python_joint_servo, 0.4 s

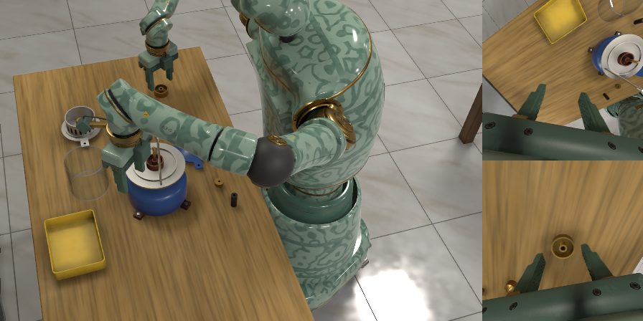R joints 122 77 -121 133 -126 91 -89, 398 -326 51, -1 -1 -100, -88 -47 1, 60. L joints 148 38 -115 84 160 -118 37, 566 248 321, 0 0 -100, -68 -74 0, 55. Torso joints 169. Base. Camera 636 1118 1361, -22 -62 -75, -96 28 5
right.servo_j([2.135, 1.339, -2.119, 2.319, -2.191, 1.583, -1.546])
right.gripper.move(0.060)
left.servo_j([2.585, 0.662, -2.013, 1.465, 2.798, -2.055, 0.654])
left.gripper.move(0.055)
torso.move(0.169)
base.move(0.000, 0.000, 0.000)

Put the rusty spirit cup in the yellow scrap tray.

right.servo_j([2.132, 1.338, -2.120, 2.317, -2.191, 1.579, -1.545])
left.servo_j([2.591, 0.556, -1.930, 1.620, 2.815, -1.959, 0.853])
torso.move(0.170)
